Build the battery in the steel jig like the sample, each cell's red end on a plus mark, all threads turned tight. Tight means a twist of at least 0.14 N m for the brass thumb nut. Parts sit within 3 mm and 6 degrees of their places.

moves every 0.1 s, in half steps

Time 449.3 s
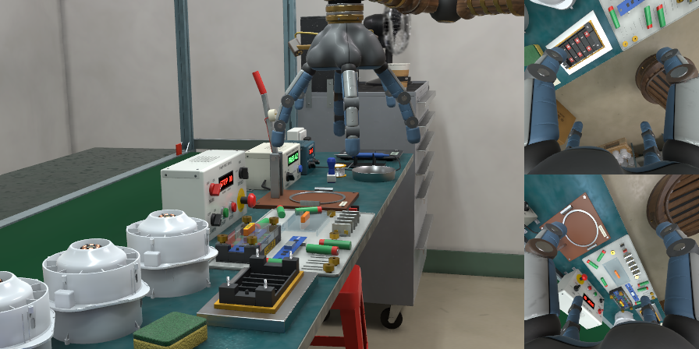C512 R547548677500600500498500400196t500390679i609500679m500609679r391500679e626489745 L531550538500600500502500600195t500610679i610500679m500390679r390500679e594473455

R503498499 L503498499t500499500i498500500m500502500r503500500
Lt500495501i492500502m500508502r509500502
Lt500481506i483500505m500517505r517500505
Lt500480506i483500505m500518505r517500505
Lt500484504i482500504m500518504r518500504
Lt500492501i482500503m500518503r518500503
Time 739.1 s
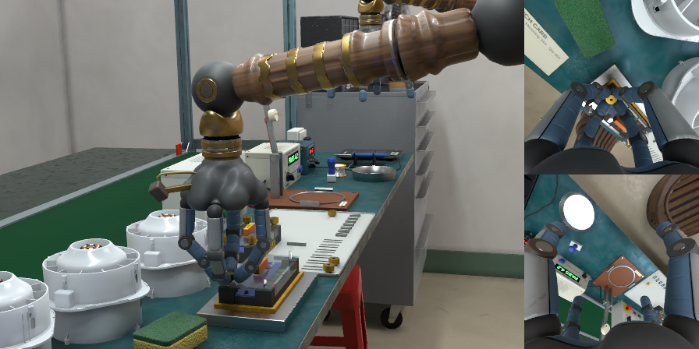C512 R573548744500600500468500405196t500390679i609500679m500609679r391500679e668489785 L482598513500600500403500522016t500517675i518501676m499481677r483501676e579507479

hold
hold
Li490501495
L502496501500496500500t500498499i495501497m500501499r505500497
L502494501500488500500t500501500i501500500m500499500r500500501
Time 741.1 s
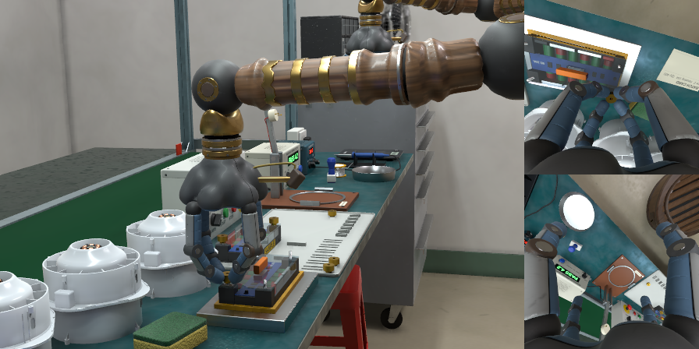C512 R573548744500600500468500405196t500390679i609500679m500609679r391500679e668489785 L482598513500600501572500431020t500519676i519501676m500479677r481501676e581518481

L502498501500406500500
L502498501500406500500i498499499e496514510
L502498501500406500500
L502498501498406499500t500499499i497499499e495514511
L502498501500406500500
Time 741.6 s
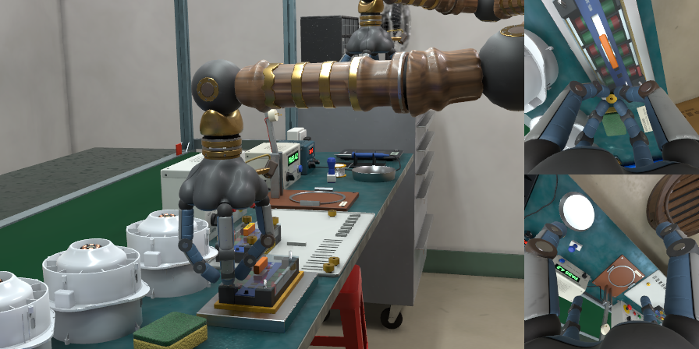C512 R573548744500600500468500405196t500390679i609500679m500609679r391500679e668489785 L482598513500600500600500506021t500519676i520502676m500479677r481501676e582521482

L502498501500406500500t500498499
L503498499500406500500e496516510
L502498501499406502500i498499499r501500500
L502496501499406502500
L502498501500408500500t500498499e497516512
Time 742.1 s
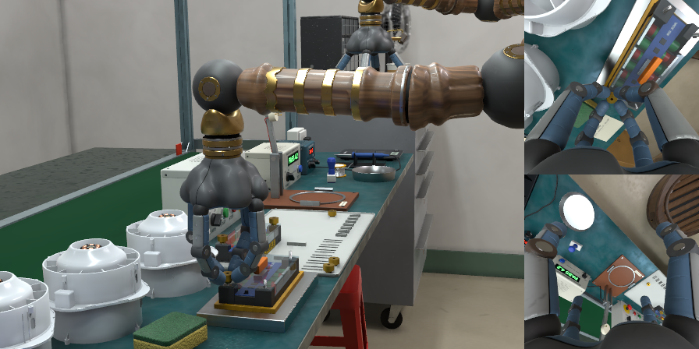C512 R573548744500600500468500405196t500390679i609500679m500609679r391500679e668489785 L482598513500600500548500588020t500519676i518501676m500479677r481500677e583527484

L501498498500408500500
L503498499500406500500
L503498499500406500500r502501499e496520514
L503498499498406499500t500498499i499500500
L501498498498406499500r503501499e494518517
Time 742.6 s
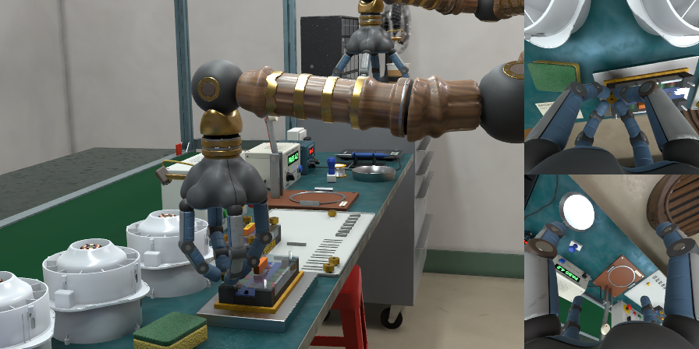C512 R573548744500600500468500405196t500390679i609500679m500609679r391500679e668489785 L482598513501600500460500592020t500518676i518501676m500479677r481501677e583533486

L502498501499406502500
L502498501499404502500
L502500501500412500500r503500498e496550540
L503504499500448500500r503500498
L503510499i499499499
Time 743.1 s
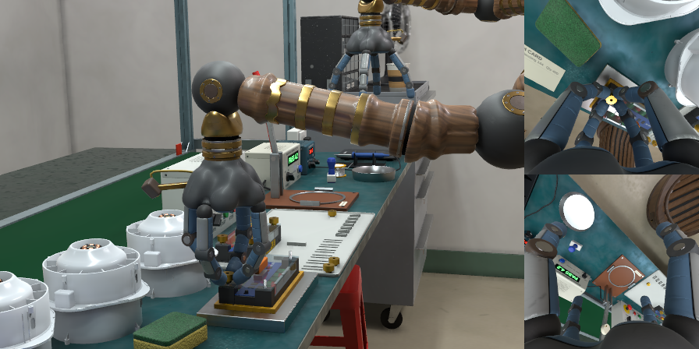C512 R572548744500600500468500405196t500390679i609500679m500609679r391500679e668489785 L482598513500600501411500545019t500517675i518501676m500479677r482501676e583543493

hold
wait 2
L502498501t500503501i503500500m500497500r499500499
L502496501t500504501
L503494499500500500500i504500500r498500499
L503492499i502500500r498500500
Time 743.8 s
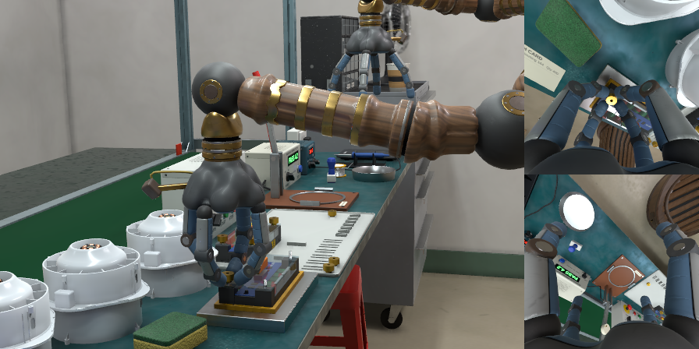C512 R572548744500600500468500405196t500390679i609500679m500609679r391500679e668489785 L482598513500600500411500545024t500521676i521501675m500477677r480501675e583543493

L502492501
Lt500501500i501500501m500499500r498500501
Lt500503501i503500502m500497501r496499502
Lt500505502i504500502r495499503
Lt500505503i505499503m500497502r495499503
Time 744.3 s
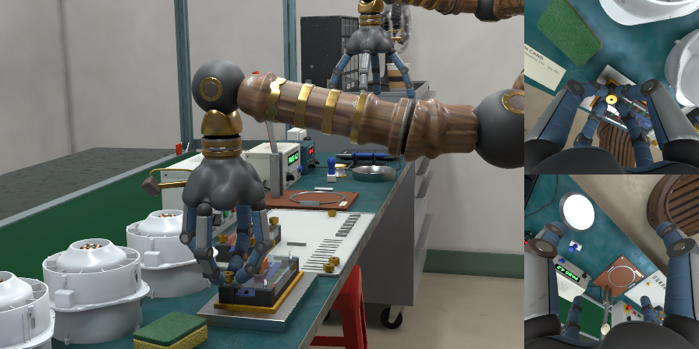C512 R573548744500600500468500405196t500390679i609500679m500609679r391500679e668489785 L482598513500600500411500545030t500524677i524501677m500475678r476500677e583543493

hold
hold
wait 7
L503498499t500494500i494500500m500506500r504500501
L504498500500502500500
L504498500500506500500t500494500i494500500m500506500r505500500
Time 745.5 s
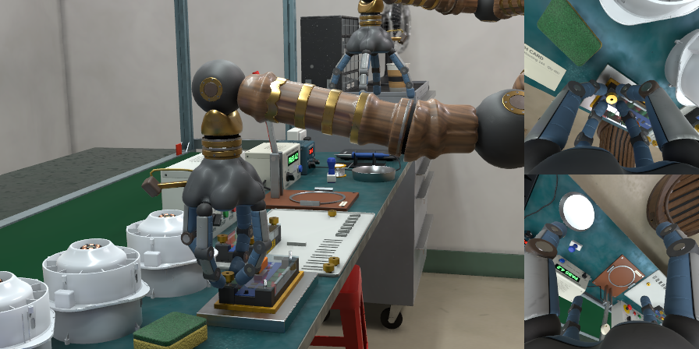C512 R573548744500600500468500405196t500390679i609500679m500609679r391500679e668489785 L482598513500600500411500546027t500523679i524500679m500476680r475500680e583543493

L503498499500510500500t500494499i494500499m500506499r507500499
L503498499500520500500t500494499i494500499m500506499r506500499
L502498501500534500500t500495500i494500500m500506500r506500500
L502496501500562500500t500501500i495500500m500502500r505500500e493454474
L503498499500586500500t500497498i496500497m501505497r505500497e494440465
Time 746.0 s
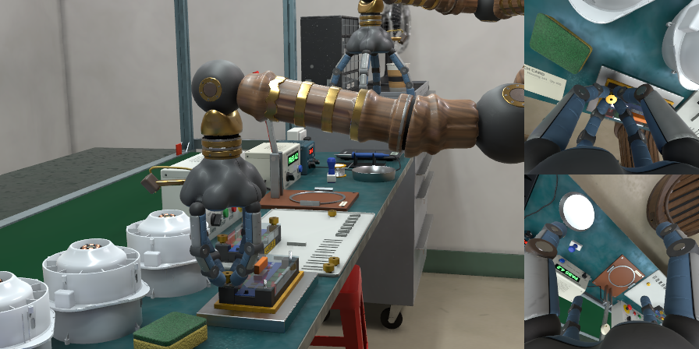C512 R572548744500600500468500405196t500390679i609500679m500609679r391500679e668489785 L482598513500600500430500571017t500518680i518499680m499481680r482500680e583538489

L504498498500594500500t500494496i491501494m501511493r509500494
L503498499502596501500t500489494i487500491m501514491r514499491e496474488
L502496501502596501500t500490495i487500493m500513493r513499493
L502496501500594500500t500491495i488500493m500512493r512499493e493476493
L503496499500594500500
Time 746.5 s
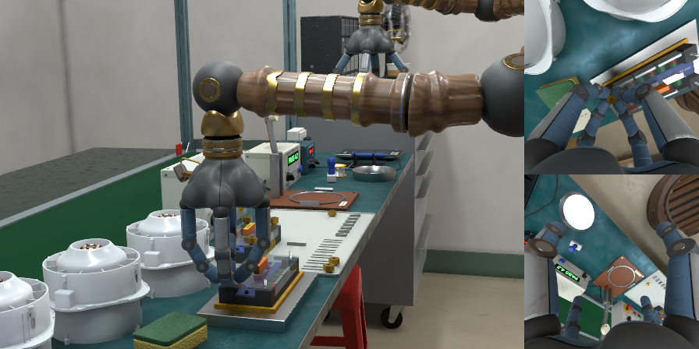C512 R572548744500600500468500405196t500390679i609500679m500609679r391500679e668489785 L482598513500600500505500600014t500517678i517500678m500483678r483500678e583530485

L503496499502594501500e492478495
L503496499500592500500
L503496499500592500500e489478498
L502496501501594498500
L502496501500594500500e491478499
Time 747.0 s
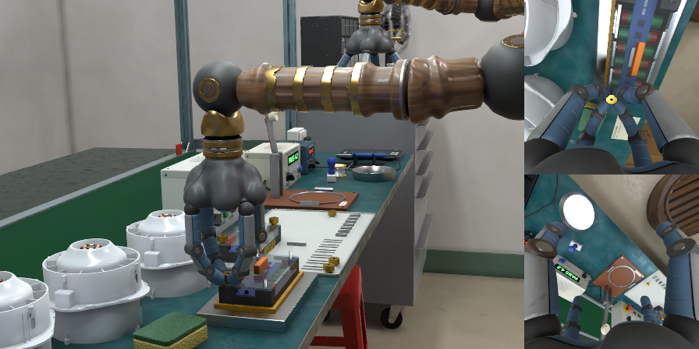C512 R573548744500600500468500405196t500390679i609500679m500609679r391500679e668489785 L482598513500600500587500550014t500517678i517500678m500483678r483500678e582524482

L502496501500592500500
L503494499500592500500
L503496499500594500500e491482499
L503496499500594500500
L503494499500592500500
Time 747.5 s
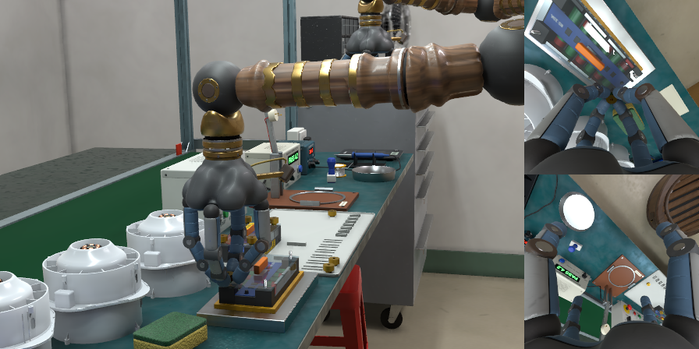C512 R572548744500600500468500405196t500390679i609500679m500609679r391500679e668489785 L482598513500600500593500462014t500517678i517500678m500483678r483500678e582519481

L502496501500592500500e492482502
L502496501500592500500
L502494501500594500500
L503496499500594500500e492484502
L503496499500592500500t500492496m499513493r511501494
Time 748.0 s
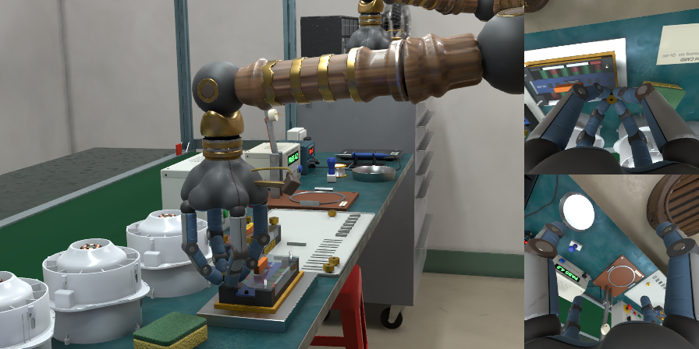C512 R572548744500600500468500405196t500390679i609500679m500609679r391500679e668489785 L482598513500600500527500404014t500517678i517500678m500483678r483500678e581515480

L503496499500592500500
L502496501500594500500e493486503
L502496501500594500500
L503496499500592500500
L503496499502592501500e494486501
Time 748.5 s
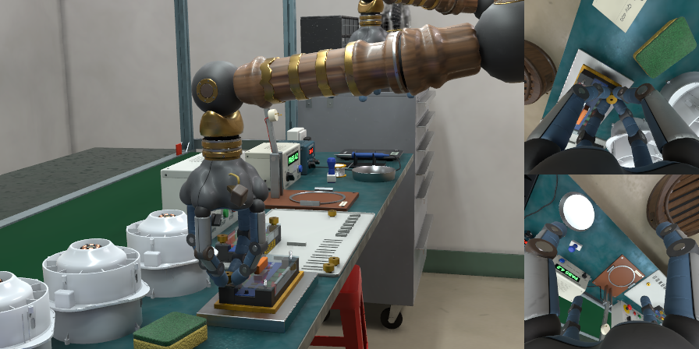C512 R573548744500600500468500405196t500390679i609500679m500609679r391500679e668489785 L482598513501600500449500414015t500517678i517500678m500483678r483500678e580512480

L502496501502594501500
L502496501499594502500
L502496501499592502500e490490505
L503496499500592500500
L503496499500586500500e491478504
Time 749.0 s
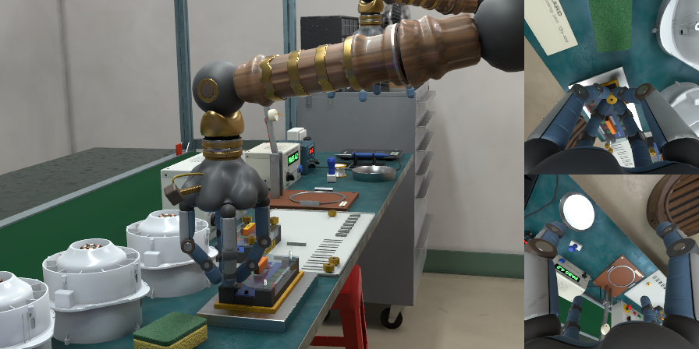C512 R572548744500600500468500405196t500390679i609500679m500609679r391500679e668489785 L482598513500600500400500496015t500517678i517500678m499483678r483500678e579509479

L503496499500554500500
hold
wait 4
L503494499
Lr512499494
hold
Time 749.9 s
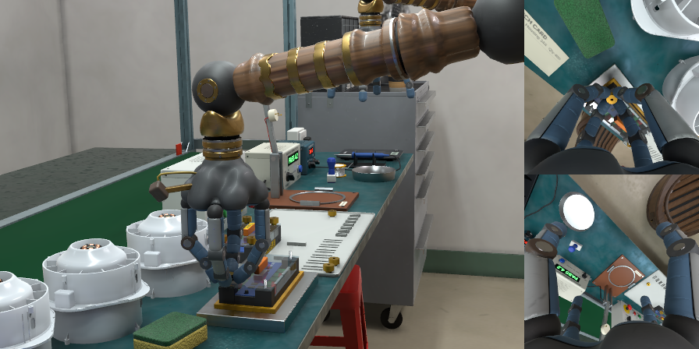C512 R572548744500600500468500405196t500390679i609500679m500609679r391500679e668489785 L482598513500600500402500520015t500517678i517500678m499483678r482500678e579506479

hold
L503494499500498500500t500496498i494500497m500506497r506500497
L503494499500488500500t500501500i500500501m500501500r501500500
L503494499500454500500i501500500m500499500r499500500
L502494501500422500500t500501500i502500500m500498500r499500500e497504505
L502496501500410500500t500502499i503500499m500498499r499501499
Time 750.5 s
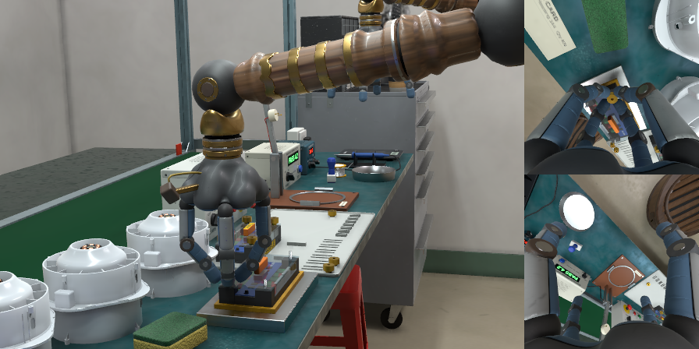C512 R573548744500600500468500405196t500390679i609500679m500609679r391500679e668489785 L482598513500600500400500495018t500519679i518500679m500482679r480500679e579507479

L502498501500408500500t500502500i503500500m500497500r498501499
L502498501500408500500t500505500i505500500m500495500r496501499
L502498501498408499500
L503498502498406499500
L503498502500406500500
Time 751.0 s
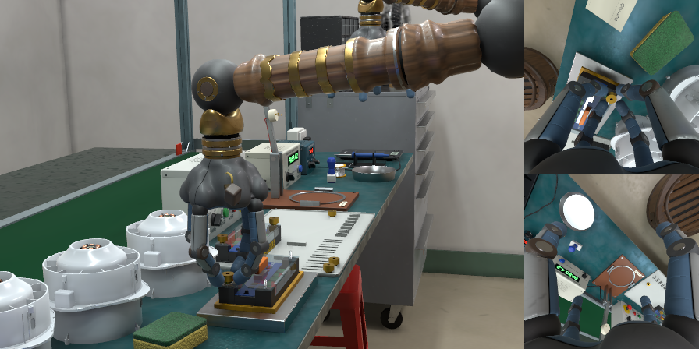C512 R572548744500600500468500405196t500390679i609500679m500609679r391500679e668489785 L482598513501600500450500413029t500524679i523500678m500476679r476500678e580511479

L502498501499408502500i501500500e497508505
L502498501500408500500
L502498501500408500500
L503498499500406500500e495514508
L502496501500406500500
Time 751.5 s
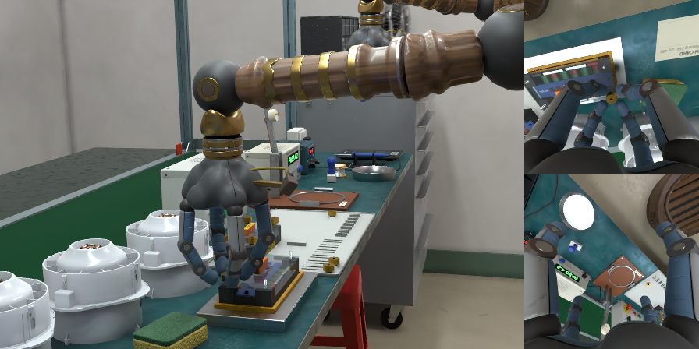C512 R572548744500600500468500405196t500390679i609500679m500609679r391500679e668489785 L482598513500600500537500407030t500525679i524500678m500475679r475500678e581515480

L502498501500408500500
L503500502500408500500e495514508
L503498499500408500500
L503496499500408500500e495512508
L502498501500406500500
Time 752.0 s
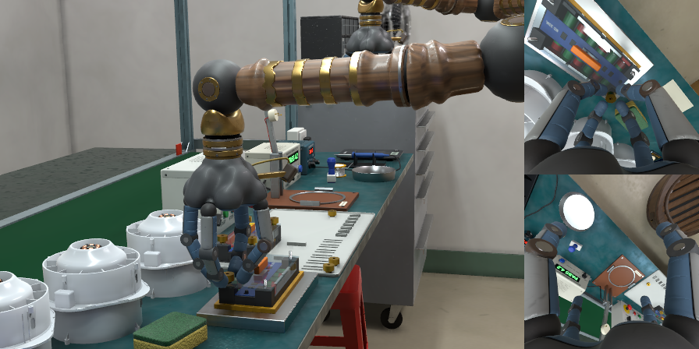C512 R572548744500600500468500405196t500390679i609500679m500609679r391500679e668489785 L482598513500600500593500463030t500525679i524500678m500475679r475500678e582518480

L502498501500406500500
L504498500500408500500e495514508
L502496501500408500500
L502498501500408500500
L503500502500408500500e498518511
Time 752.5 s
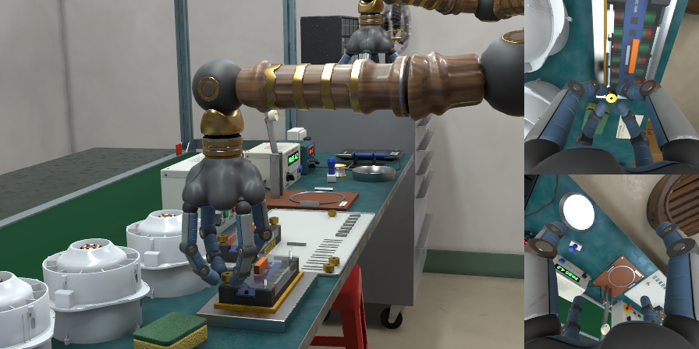C512 R573548744500600500468500405196t500390679i609500679m500609679r391500679e668489785 L482597513500600500586500551030t500525679i524500678m500475679r475500678e582524482

L502498501500408500500
L503496499500406500500
L503498499500406500500e497518512
L502498501498408499500
L502498501498408499500
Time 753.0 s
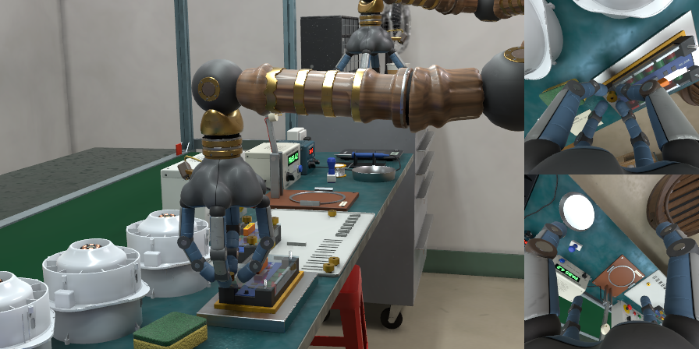C512 R573548744500600500468500405196t500390679i609500679m500609679r391500679e668489785 L482597513501600500504499600030t500525679i524500678m500475679r475500678e583529485

L502498501499406502500e497520512
L504498500499404502500
L503496499499404502500
L502498501500404500500
L502500501500416500500e494538532
